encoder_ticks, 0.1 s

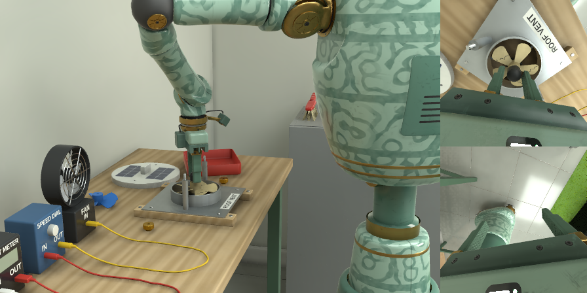R joints 7 -2 12 94 135 122 126, 372 -293 -9, 0 0 -100, 0 -100 0, 110. L joints 36 97 -85 125 74 -54 146, 197 446 85, 0 0 -100, -100 -1 0, 36. Torso joints 472. Base. Camera -1179 735 545, 93 -24 -27, -25 -97 -1
2129,2024,2179,3122,3580,3441,3480,110,2458,3154,1079,3472,2891,1438,3705,36,472,0,0,2048

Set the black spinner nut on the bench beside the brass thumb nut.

2129,2024,2180,3122,3580,3441,3480,110,2437,3154,1100,3474,2892,1438,3378,36,472,0,0,2048
